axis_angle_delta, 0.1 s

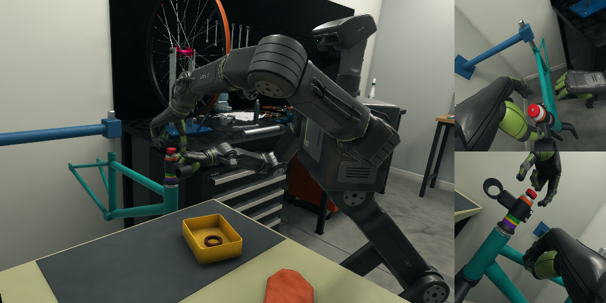R 526 -93 18, 62 36 -70, 61 33 72, 0, tips 14 41 124, 21 51 126, 4 50 125, -12 51 122, -28 53 109. L 525 -5 154, -8 -12 -99, -82 57 0, 70, tips 15 -5 124, 23 -89 126, 6 -90 125, -10 -40 66, -22 -39 60. Base. Camera 414 896 414, -6 -96 -28, -100 4 6

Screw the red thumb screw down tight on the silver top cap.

right position: 0.0 -0.1 0.0; thumb: 0.0 0.2 -0.1; index: -0.1 -0.3 -0.1; middle: 0.0 -0.1 0.0; ring: 0.0 0.0 0.0; little: 0.0 0.1 0.0
left position: 0.1 -0.1 -0.4; rotation: 0.79 -0.61 0.07 6.9; gripper: 4.8; thumb: 0.0 -1.3 0.0; index: 0.0 1.1 0.0; middle: 0.0 1.2 0.0; ring: 0.0 0.0 0.0; little: 0.1 0.0 -0.1
base: 0.0 0.0 0.0
